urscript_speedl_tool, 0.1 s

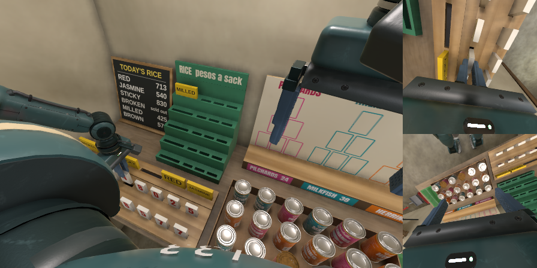R 144 153 133, 0 100 0, -83 0 56, 110. L -269 528 377, 0 100 0, -42 0 -91, 11. Base. Head 34 43. Camera 623, 0 68 73, 100 0 0

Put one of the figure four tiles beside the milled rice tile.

speedl(in_tool([0.000, 0.000, 0.000, 0.00, 0.00, 0.00]), a=5) # right
rq_move(0) # right
speedl(in_tool([0.019, -0.074, -0.205, 0.00, 0.00, 0.00]), a=5) # left
rq_move(241) # left
set_base([0.000, 0.000, 0.00])
set_head([0.00, 0.00])
